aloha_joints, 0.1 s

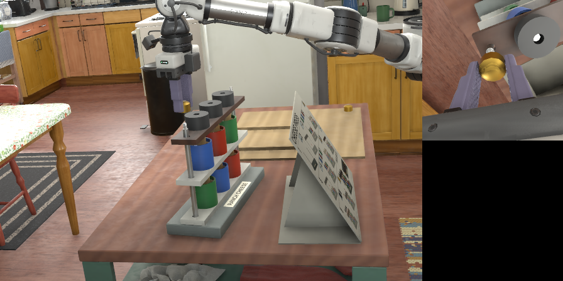R joints -54 112 94 40 71 104 -152, 800 353 1171, 2 -2 -100, -27 -96 2, 30. Torso joints 680. Base. Camera 457 1574 1501, 22 -92 -31, -98 -20 -10
[-0.938, 1.960, 1.643, 0.692, 1.237, 1.809, -2.649, 0.28, 0.680, 0.000, 0.000, 0.000]

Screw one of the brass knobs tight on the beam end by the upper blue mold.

[-0.953, 1.942, 1.646, 0.722, 1.239, 1.782, -2.665, 0.25, 0.680, 0.000, 0.000, 0.000]
